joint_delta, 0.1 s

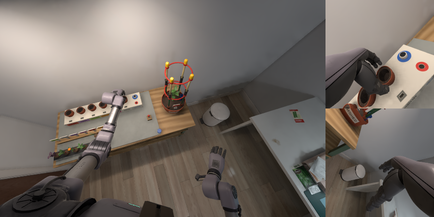R joints -43 22 133 150 47 -160, 281 -314 171, 24 -51 -83, 97 11 21, 96, tips 15 -12 123, 26 105 124, 5 106 125, -16 106 122, -40 102 103. L joints 17 17 69 7 -49 13, 569 444 117, 1 2 -100, -96 -27 -2, 63, tips 15 -8 124, 24 -86 125, 5 -86 126, -14 -86 122, -36 -85 109. Torso joints 674. Base. Camera 217 14 924, 39 9 -92, 23 -97 0

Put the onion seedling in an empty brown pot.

R499500500499500501500 L448519600472437587493t500495500i500502500m500502499r500502500l501501500 B500500500
